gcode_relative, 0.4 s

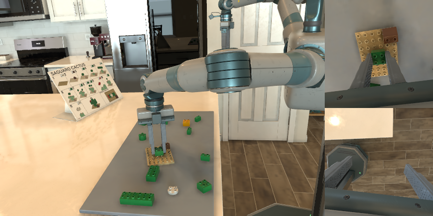R 446 -404 277, 0 0 -100, 0 -100 0, 128. L 567 426 41, -1 1 -100, -88 -48 0, 30. Base. Camera 200 1246 537, 36 -87 -35, -93 -36 -7

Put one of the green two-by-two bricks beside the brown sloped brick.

T1 G91 G1 X1.2 Y0.8 Z-0.2
T2 G91 G1 X0.9 Y1.3 Z15.0 A0.0 B0.0 C0.0 S0.4
